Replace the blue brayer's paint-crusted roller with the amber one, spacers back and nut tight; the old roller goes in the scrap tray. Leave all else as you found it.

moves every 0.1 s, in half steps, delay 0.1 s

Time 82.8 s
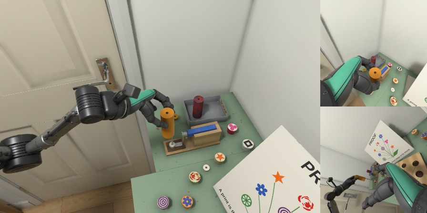C550 R494617239468490594590527534096t515488623i521606624m504606625r487607622l472604602e413634150 L498617338560578484475499403031t515476624i524430625m506429625r490457556l478458551e392630318

L506500542502494501500e507492509
L503504520e501498504
L500502506500498500500
hold
hold
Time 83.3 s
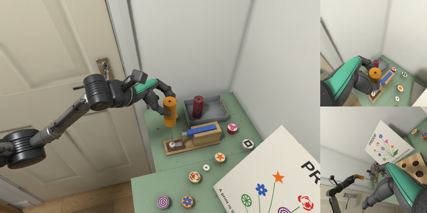C550 R494617239468490594590527534096t515488623i521606624m504606625r487607622l472604602e413634150 L499617345560579486479500402031t515476624i524430625m506429625r490457556l478458551e394628321

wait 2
L501502498
L503506497
L505510498
L504510499t502488498
L503508499
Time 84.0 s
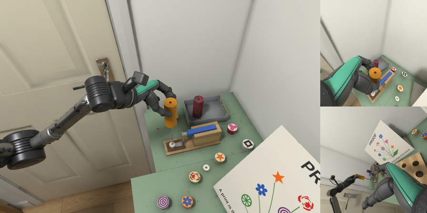C550 R494617239468490594590527534096t515488623i521606624m504606625r487607622l472604602e413634150 L500618345560579487479500402031t515476624i524430625m506429625r490457556l478458551e394628320

L501508498
L501510498
L500510500
L500510500
L500508500
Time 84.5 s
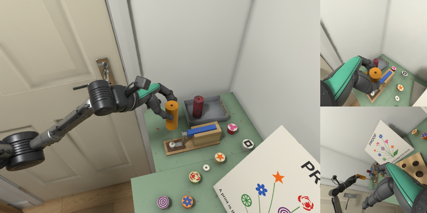C550 R494617239468490594590527534096t515488623i521606624m504606625r487607622l472604602e413634150 L500621345560579487479500402032t516476624i524430625m506429625r490457556l478458551e393629320

L498504499
hold
hold
L500500500
hold
L498510499501500498500
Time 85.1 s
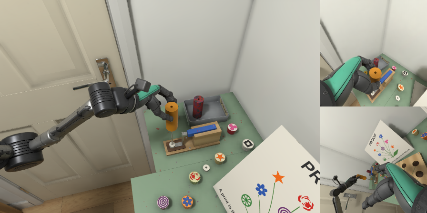C550 R494617239468490594590527534096t515488623i521606624m504606625r487607622l472604602e413634150 L500623345560579487479500402032t516476624i524430625m506429625r490457556l478458551e393629319

L498520499
L496524499501500496500
L496526499
L498538499501500498500
L500548500
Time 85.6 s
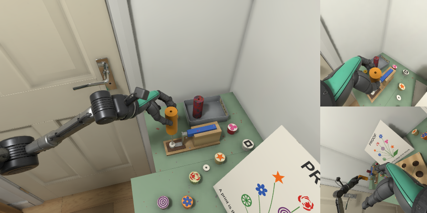C550 R494617239468490594590527534096t515488623i521606624m504606625r487607622l472604602e413634150 L500629345562577487479501402032t516476624i524430625m506429625r490457556l478458551e389631317

L500558500
L500562500e478506490
L500560500e480504491
L500554500e484506490
L501540498
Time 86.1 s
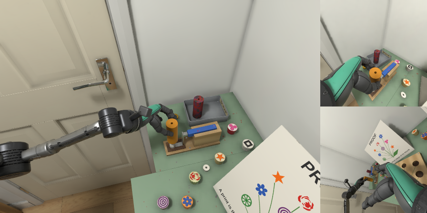C550 R494617239468490594590527534096t515488623i521606624m504606625r487607622l472604602e413634150 L500645345562577487479501402032t516476624i524430625m506429625r490457556l478458551e384633314

L500526500t500488497i499506498m499506499
L500518500
L500516500
L500510500
hold
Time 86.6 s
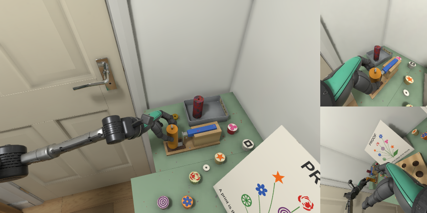C550 R494617239468490594590527534096t515488623i521606624m504606625r487607622l472604602e413634150 L500651345562577487479501402031t515476624i524430625m506429625r490457556l478458551e382634312

hold
Lt500494499i500503500m500503500
Lt499500500i500501500m500501500
Lt500501500i500499500m500499500
Lt500501500i500499500m500499500
L498498499m500499500
L496494501
L489484502
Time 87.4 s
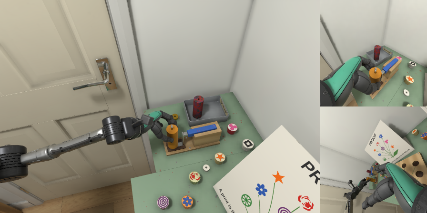C550 R494617239468490594590527534096t515488623i521606624m504606625r487607622l472604602e413634150 L500651345562577487479501402035t515478624i524429625m506427625r490457556l478458551e382634312

L480474503
L470462506
L468454506
L491444495502500507500t500501500r500501501l500500501
L521442482503500516500r500502504e556486526
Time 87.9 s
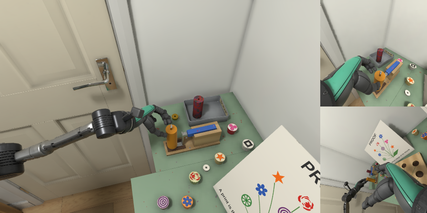C550 R494617239468490594590527534096t515488623i521606624m504606625r487607622l472604602e413634150 L494644346562577488479501402035t515478624i524429625m506427625r490457556l478458551e378633314

L556452462503500520500i500499500r500501503l501502505
L579468451505500523500r500501506l500501503
L588476442504500525500l501503504
L586480441506500525500m501500500r500500502l501502503
L586492441505500527500r500500502l501501503
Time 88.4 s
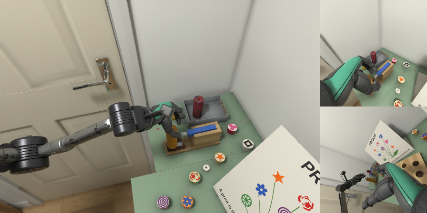C550 R495617239468490594590527534096t515488623i521606624m504606625r487607622l472604602e413634150 L508633336547588490479500402037t515479624i524428625m506427625r490459562l478460556e403628316

L584510443507500528500r500500502
L569540454506500530500
L550570467506500530500r500500502l500499501e564456476
L527592482507500528500e540466489
L511600498506500525500r500501501e529478485
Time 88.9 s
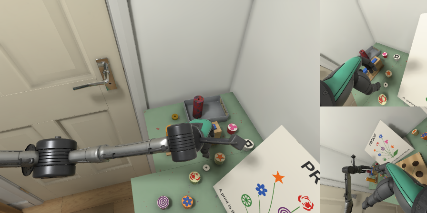C550 R495617239468490594590527534096t515488623i521606624m504606625r487607622l472604602e413634150 L527641322521598496479500402037t515479624i524428625m507427625r490459565l479461559e429616307

L504596501503500520500e522486478
L502584501503500516500
L500562500502500513500
L500542500501500509500
L500520500
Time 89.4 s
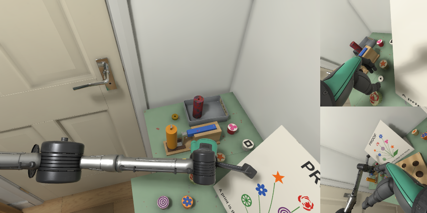C550 R494617239468490594590527534096t515488623i521606624m504606625r487607622l472604602e413634150 L528664322501600499479500402037t515479624i524428625m507427625r490460566l479461559e436611301

hold
hold
hold
hold
L502510501t500499500i500499500
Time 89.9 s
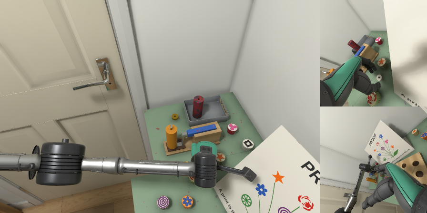C550 R494617239468490594590527534096t515488623i521606624m504606625r487607622l472604602e413634150 L528666322500600500479500402037t515479624i524428625m507427625r490460566l479461559e437610300

L502520501t500495499i500501500m500503499r500500499
L500522500t500498500m500502500r500500501
L500522500t500498500i500501500r500500501
L500522500t500493499i499503500m500503500r500500498l500500499
L500518500t500501500i500499500m499500500r500500499l500500501
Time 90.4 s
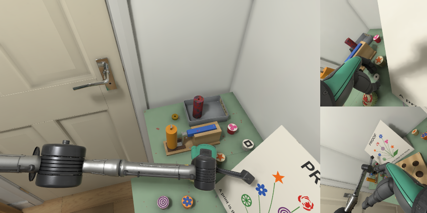C550 R494617239468490594590527534096t515488623i521606624m504606625r487607622l472604602e413634150 L528672322500600500479500402032t515476624i524429625m507429625r490460566l479461559e437610299

L500510500t500496499i500502500m500503499l501500500
Lt500503500i500501500m500499500r500500501l500500501
Lt500504501
hold
Lt500502501i500501500m500502500
L498502499499498502500t500495501i500507501m500508501
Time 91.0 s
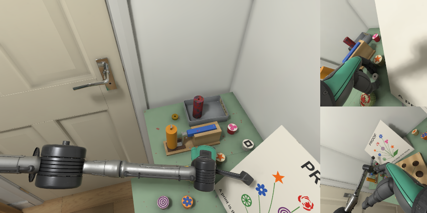C550 R494617239468490594590527534096t515488623i521606624m504606625r487607622l472604602e413634150 L528673322501600500479500402029t515474624i523431625m506430625r490460566l478461560e438609298

L498500499t500501500i500500501m499500500
Lt500494499i500503499m500502499r500500499l501500499
Lt501487497i499506498m500505498r500500497l501500497
Lt501486497i499507498m500508498
L500500500r500500497l501500497
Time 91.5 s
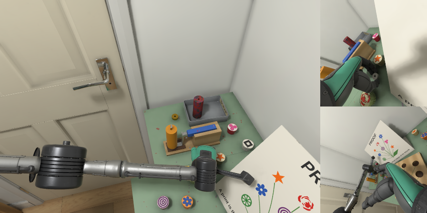C550 R495617239468490594590527534096t515488623i521606624m504606625r487607622l472604602e413634150 L528673322500600499479499402017t515468623i523436625m506435624r490460565l479461559e438609298

Li500505499r500500497l501500498
Ll501500498
Lr500500497l500500498
Lt501491497l500500498
Lm500505498r500499497l500500498
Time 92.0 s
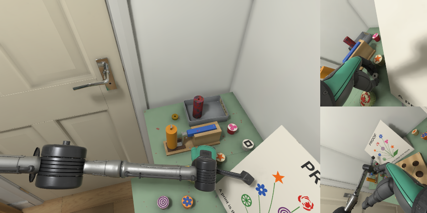C550 R494617239468490594590527534096t515488623i521606624m504606625r487607622l472604602e413634150 L528673322500600500480499402015t515466623i524437625m506437625r490460560l479461554e438609298

hold
L500498500i499505499l500499498
L500492500
L500486500r499499499
L500482500
L498476499r499499499l500499499
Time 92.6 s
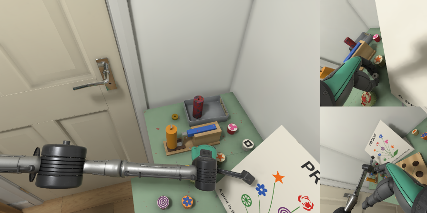C550 R494617239468490594590527534096t515488623i521606624m504606625r487607622l472604602e413634150 L528672322500600500479500402015t516466623i524437625m506437624r490459557l479460552e438609298

L497456501
L492434506
L482418515r500498499
L469412523
L454414535
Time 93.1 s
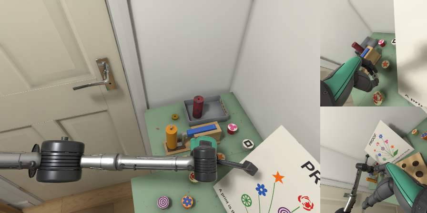C550 R495617239468490594590527534096t515488623i521606624m504606625r487607622l472604602e413634150 L526658323500600500479500402015t516466623i524437625m506437624r490458556l478459551e435611303

L444422544e462514554
L438430548e459510558
L435436551
L435448551
L437464548
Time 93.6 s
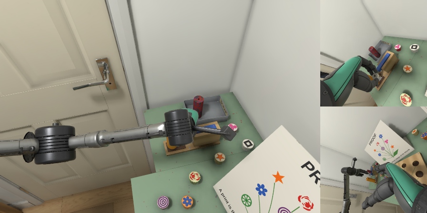C550 R494617239468490594590527534096t515488623i521606624m504606625r487607622l472604602e413634150 L512638335501600500479500402015t516466623i524437625m506437624r490457556l478459551e425615317

L450484540
L467498529
L482502515
hold
hold
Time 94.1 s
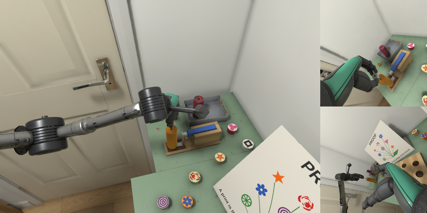C550 R494617239468490594590527534096t515488623i521606624m504606625r487607622l472604602e413634150 L500633344500600500479500402015t516466623i524437625m506437624r490457556l478459551e416617324

hold
hold
L500502500
L498506499503500499500
L497510497503500497500
L499510497504500495500
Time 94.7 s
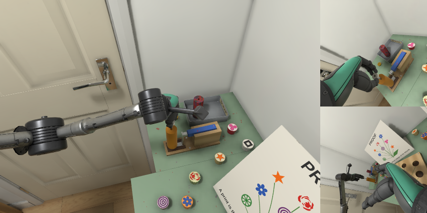C550 R494617239468490594590527534096t515488623i521606624m504606625r487607622l472604602e413634150 L500634344500600501479501402015t516466623i524437625m506437624r490457556l478459551e415617324

L498510499
L498510499501500498500
L500510500
L500510500
L500510500
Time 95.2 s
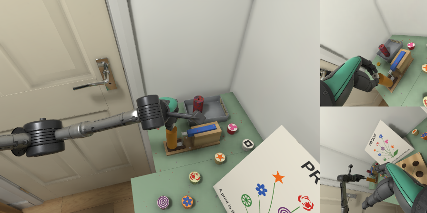C550 R494617239468490594590527534096t515488623i521606624m504606625r487607622l472604602e413634150 L500637344503600502480502402015t516466623i524437625m506437624r490457556l478459551e413619323

L500510500
L500510500t500491498i499506498m500505499
L498510499
L498510499
L500510500
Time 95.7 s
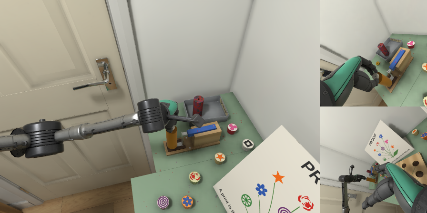C550 R494617239468490594590527534096t515488623i521606624m504606625r487607622l472604602e413634150 L500640344503600502479502402015t515467624i524437625m506437625r490457556l478459551e412619323

L500510500
L500510500
L500508500t501489497
hold
hold
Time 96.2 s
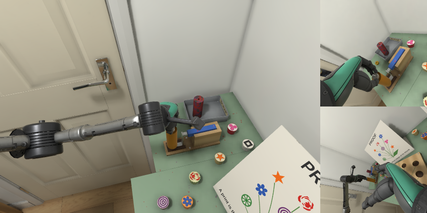C550 R494617239468490594590527534096t515488623i521606624m504606625r487607622l472604602e413634150 L500642344503600502480503402015t515466624i524437625m506437625r490457556l478459551e412620322

Lt501495498i500503499m500503499
Lt500501500i500501500m500501500
L500500500t500501500i500499500m500499500
L498498499t500502500i500498500m500498500
L498494499t500502500i500497500m500497500
L500488500t500503500i500497500m500497500
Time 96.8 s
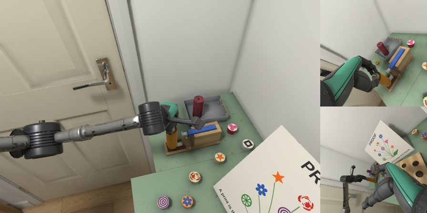C550 R494617239468490594590527534096t515488623i521606624m504606625r487607622l472604602e413634150 L500642343503600502479502402018t515468624i524436625m506435625r490457556l478459551e412620322

L500478500t500509500i500492500m500492500r500502504l500501503
L501470504i500494500m500494500
L503464527500496500500t500507500r500502507l501502506
L507464553500492500500i500499500r500500504l501501504
L508470579499490502500i500499500r500500504l500500502
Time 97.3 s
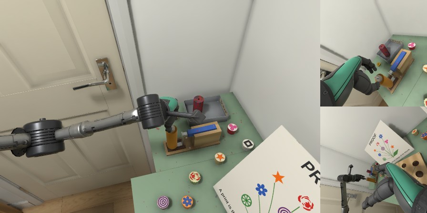C550 R494617239468490594590527534096t515488623i521606624m504606625r487607622l472604602e413634150 L500636346503600502481502402035t515478624i524428625m507428625r490459560l478460554e414618324

L510478597499488502500l500500502e520462526
L510492603500484500500r500500502e521460524
L509510601500484500500r500500502l501501502
L508542579500484500500
L507572558500482500500r500501501
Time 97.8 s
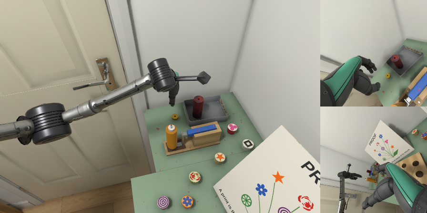C550 R494617239468490594590527534096t515488623i521606624m504606625r487607622l472604602e413634150 L503633370501600501493501400037t515479624i524427625m507427625r490459565l478461558e419609329

L505594529500484500500l500500501
L502602511500486500500
L499598502502488501500
L500584500503490499500
L501564498501492498500
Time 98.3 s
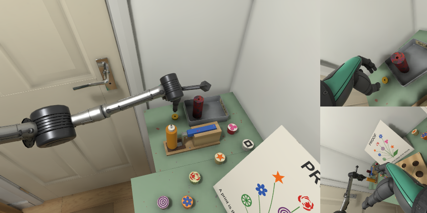C550 R494617239468490594590527534096t515488623i521606624m504606625r487607622l472604602e413634150 L504656378499600500507500400037t515479624i524427625m507427625r490460566l478461560e424608325

L501540498500494500500
L501520498
hold
hold
hold
